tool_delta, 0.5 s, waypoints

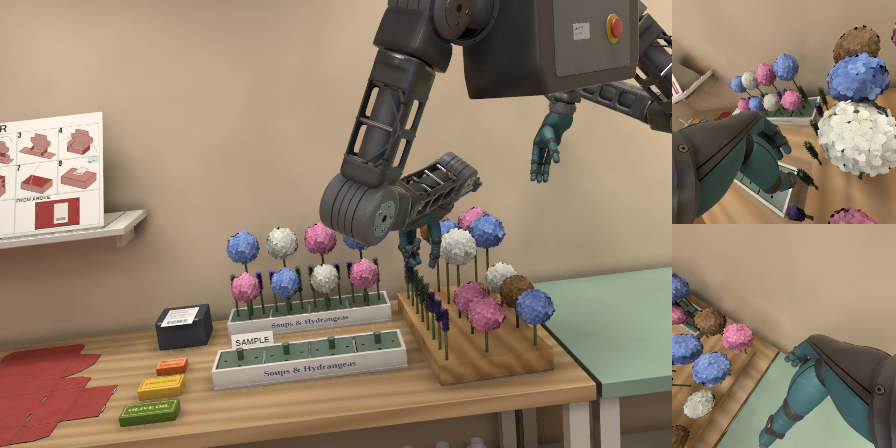R 487 277 1638, -19 84 -52, -20 48 85, 96, tips 15 -12 123, 21 106 124, 4 106 125, -13 107 122. L 147 413 1413, 0 100 0, 73 0 -68, 27, tips 15 -26 124, 24 -68 125, 7 -68 125, -10 -40 66. Base. Camera 617, -2 21 98, 99 11 0

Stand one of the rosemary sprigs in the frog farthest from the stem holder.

R500500500 L498497566500500501501t501499500i500500500m500500500r500500500 B500500500
